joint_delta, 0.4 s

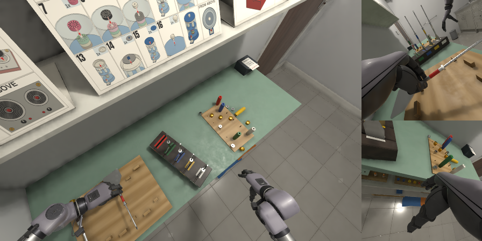R joints -50 28 132 10 -55 20, 195 -336 72, -21 1 -98, 98 4 -21, 96, tips 15 -12 123, 26 105 124, 5 106 125, -16 106 122, -40 102 103. L joints -46 64 119 120 -28 -85, 237 297 90, 11 -34 -93, -52 78 -35, 4, tips 15 -37 124, 21 -56 125, 5 -56 125, -12 -41 57, -27 -39 52. Torso joints 619. Base. Camera 222 -6 851, 44 -5 -90, -11 -99 0

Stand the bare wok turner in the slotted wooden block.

R500500500500499500500 L662410511375318850496t503478491i499513495m500512494r500500500l500499499 B500500500
